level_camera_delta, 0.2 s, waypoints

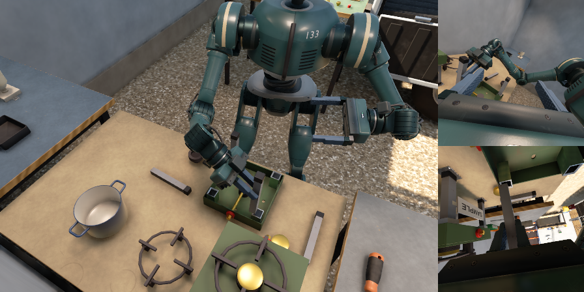R 87 637 409, 70 59 -40, 47 3 88, 19. L 248 497 540, -98 7 16, 14 -22 97, 110. Base. Camera 803, -1 74 67, 100 2 0

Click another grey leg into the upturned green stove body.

R508500499502501496481 L500500500 B500500500
